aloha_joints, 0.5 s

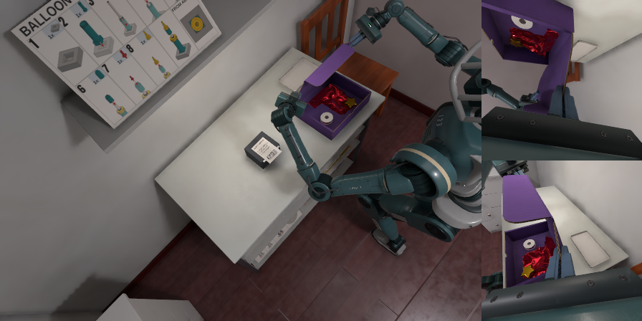R joints 64 22 -31 74 87 -78 -53, 613 -71 231, 26 82 -51, 96 -18 21, 2. L joints 51 43 -15 87 91 -83 -50, 574 250 233, 44 -74 -51, 90 38 21, 2. Torso joints 277. Base. Camera -14 743 1247, 45 -12 -88, -60 -78 -20
[0.897, 0.746, -0.259, 1.519, 1.594, -1.444, -0.876, 0.02, 1.119, 0.389, -0.534, 1.297, 1.512, -1.363, -0.924, 0.02, 0.277, 0.000, 0.000, 0.000]

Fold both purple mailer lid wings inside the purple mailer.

[0.611, 0.830, -0.189, 1.997, 1.169, -1.129, -0.216, 0.00, 0.916, 0.477, -0.556, 1.757, 1.085, -1.105, -0.288, 0.00, 0.277, 0.000, 0.000, 0.000]
